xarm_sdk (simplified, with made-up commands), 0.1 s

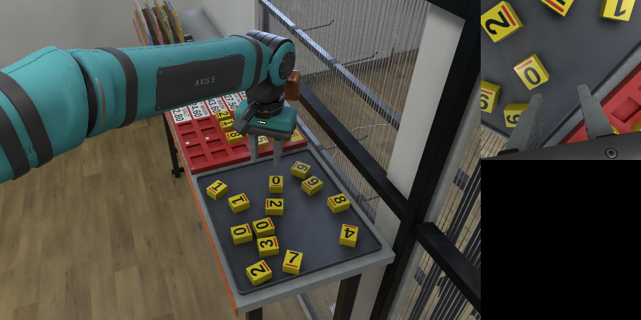R 473 541 58, 0 0 -100, -94 35 1, 37. Camera 449 -105 606, -3 76 -65, 100 1 -4
arm.set_servo_cartesian([473.4, 540.6, 58.1, 179.7, 0.1, -110.2])
arm.set_gripper_position(286)

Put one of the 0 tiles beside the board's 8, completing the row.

arm.set_servo_cartesian([490.7, 508.5, 47.6, 179.7, 0.0, -95.7])
